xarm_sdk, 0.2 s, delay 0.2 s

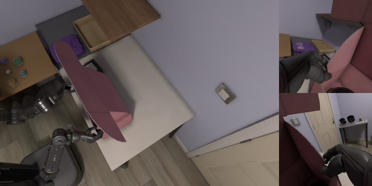R 596 -148 194, 83 24 -50, 28 -96 0, 15, tips 13 25 104, 20 52 106, 6 52 105, -8 35 48, -19 35 43. L 594 151 193, 83 -24 -51, -27 -96 0, 14, tips 13 -27 105, 21 -54 106, 5 -51 104, -8 -35 48, -18 -35 43. Base. Camera 655 -450 1169, 22 34 -91, 84 -55 0
right.set_servo_cartesian([596.3, -148.3, 194.4, -180.0, -60.3, 16.3])
right.set_gripper_position(158)
right.move_thumb(13.4, 24.5, 104.1)
right.move_index(20.3, 52.3, 105.5)
right.move_middle(5.6, 51.9, 104.7)
right.move_ring(-8.3, 35.4, 48.1)
right.move_little(-18.5, 34.5, 43.2)
left.set_servo_cartesian([593.8, 151.2, 193.3, -179.9, -59.6, -16.0])
left.set_gripper_position(146)
left.move_thumb(13.4, -26.5, 104.8)
left.move_index(21.0, -54.4, 105.6)
left.move_middle(4.9, -51.5, 104.5)
left.move_ring(-8.3, -34.6, 48.0)
left.move_little(-18.4, -34.7, 43.3)
base.move(0.0, 0.0, 0.0)

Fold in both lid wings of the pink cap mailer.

right.set_servo_cartesian([579.0, -203.8, 241.7, -182.7, -62.6, 30.8])
right.set_gripper_position(610)
right.move_thumb(12.6, 3.7, 105.0)
right.move_index(20.1, 73.6, 105.0)
right.move_middle(5.5, 74.2, 105.0)
right.move_ring(-8.3, 34.4, 54.0)
right.move_little(-17.6, 33.0, 49.1)
left.set_servo_cartesian([578.0, 207.2, 239.6, -176.7, -62.4, -31.4])
left.set_gripper_position(609)
left.move_thumb(13.2, -5.1, 104.5)
left.move_index(19.3, -75.5, 105.3)
left.move_middle(5.0, -73.6, 105.6)
left.move_ring(-8.2, -34.8, 52.9)
left.move_little(-17.4, -33.1, 49.0)
base.move(0.0, -0.1, 0.0)
